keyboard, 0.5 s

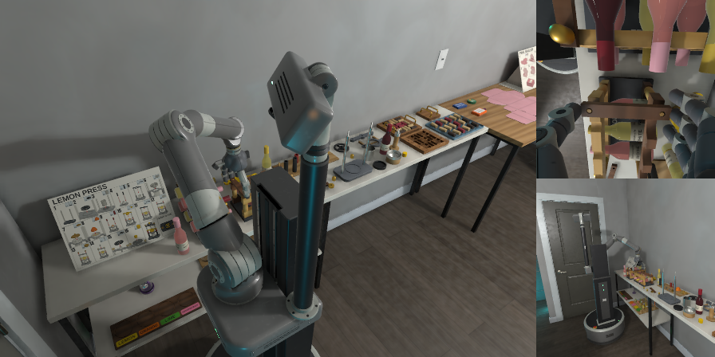R -144 942 1161, 3 100 1, -50 1 86, 132, tips 0 -78 176, 30 71 179, 0 77 178, -30 72 179. Base. Camera 1906, -1 62 79, 100 1 0

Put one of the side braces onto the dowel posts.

> f11 z2 thumb 0 -6 -1 index 0 1 0 middle 0 8 -2 ring 0 1 0
